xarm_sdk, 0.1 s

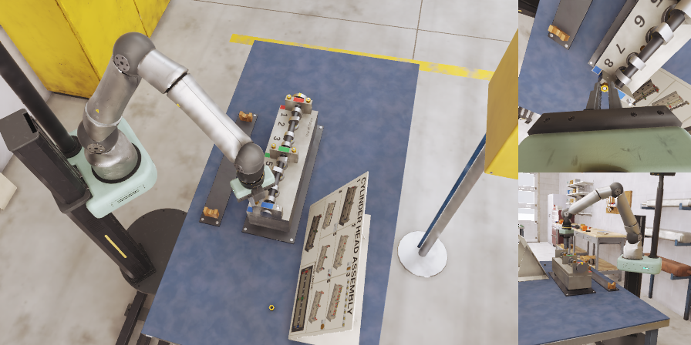R 315 -424 182, 0 0 -100, 99 -15 0, 12. Base. Camera 64 -971 1347, 23 46 -86, 83 -55 -7
arm.set_servo_cartesian([315.4, -424.4, 181.6, 180.0, 0.0, 81.4])
arm.set_gripper_position(94)
base.move(0.0, 0.0, 0.0)

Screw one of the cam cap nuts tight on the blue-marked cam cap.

arm.set_servo_cartesian([315.0, -425.4, 181.8, 180.0, 0.0, 52.9])
arm.set_gripper_position(1)
base.move(-0.1, 0.0, 0.0)
